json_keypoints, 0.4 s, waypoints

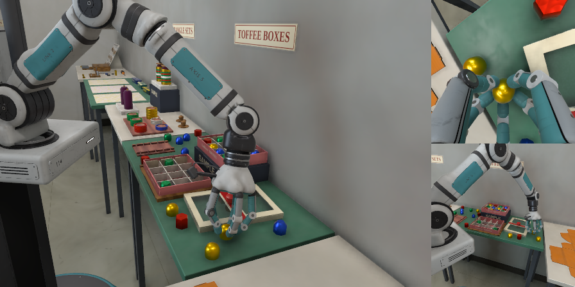R 621 -157 35, -9 -29 -95, 79 57 -25, 29, tips 0 -22 146, 22 -7 146, 13 18 146, -13 18 146, -21 -7 146. Base. Camera 631 -783 473, -6 94 -34, 100 8 3
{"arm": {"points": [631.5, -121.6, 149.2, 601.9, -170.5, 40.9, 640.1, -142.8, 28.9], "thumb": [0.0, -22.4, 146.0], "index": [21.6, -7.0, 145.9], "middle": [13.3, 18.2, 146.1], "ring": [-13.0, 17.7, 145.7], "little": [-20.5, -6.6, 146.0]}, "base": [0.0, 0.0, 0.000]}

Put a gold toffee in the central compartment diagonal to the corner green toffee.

{"arm": {"points": [590.7, -53.9, 189.5, 567.2, -98.4, 79.3, 593.4, -79.5, 71.1], "thumb": [0.0, -17.7, 143.7], "index": [14.5, -4.9, 142.5], "middle": [8.8, 11.1, 142.1], "ring": [-9.4, 12.4, 142.7], "little": [-13.6, -4.9, 142.6]}, "base": [0.2, 0.1, 0.000]}
